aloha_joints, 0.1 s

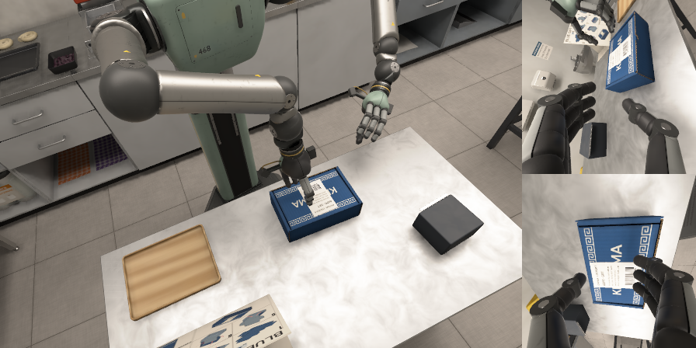R joints 103 12 -115 104 -62 -3 11, 507 -2 146, 18 5 -98, -97 17 -17, 70, tips 0 -44 145, 23 43 147, 0 44 147, -23 44 147. L joints 69 87 -115 115 8 26 78, 462 261 154, 49 -80 -34, -48 8 -87, 39, tips 0 29 145, 23 -28 147, 0 -28 147, -23 -28 147. Torso joints 832. Base. Camera 896 -281 867, -56 24 -80, 52 85 -11
[1.205, 1.522, -2.007, 2.000, 0.146, 0.459, 1.358, 0.31, 0.000, 0.029, 0.145, 0.023, -0.028, 0.147, 0.000, -0.028, 0.147, -0.023, -0.028, 0.147, 1.806, 0.202, -2.007, 1.813, -1.088, -0.049, 0.186, 0.56, 0.000, -0.044, 0.145, 0.023, 0.043, 0.147, 0.000, 0.044, 0.147, -0.023, 0.044, 0.147, 0.832, 0.000, 0.000, 0.000]

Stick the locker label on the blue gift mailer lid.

[1.201, 1.518, -2.010, 1.993, 0.153, 0.463, 1.357, 0.31, 0.000, 0.029, 0.145, 0.023, -0.027, 0.147, 0.000, -0.027, 0.147, -0.023, -0.028, 0.147, 1.848, 0.402, -2.025, 1.969, -1.009, -0.082, 0.117, 0.55, 0.000, -0.044, 0.145, 0.023, 0.043, 0.147, 0.000, 0.043, 0.147, -0.023, 0.043, 0.147, 0.834, 0.000, 0.000, 0.000]
